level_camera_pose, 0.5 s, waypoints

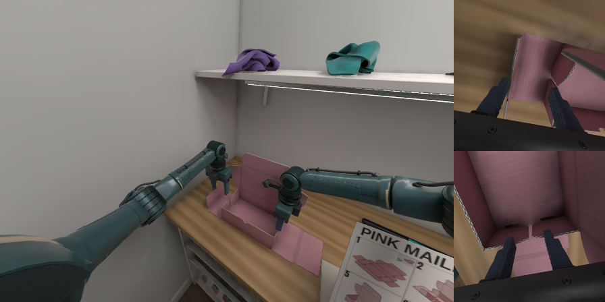R 202 512 350, 0 100 -1, 56 1 83, 43. L -30 505 509, 6 100 -4, 82 -7 -56, 60. Base. Head 19 31. Camera 592, 0 51 86, 100 0 0
R550628338500600499556501583043 L493626377506600496582493444060 B500500500 E500500

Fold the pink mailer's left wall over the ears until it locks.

R551631338500600499556501583041 L487637382507600495582491444065
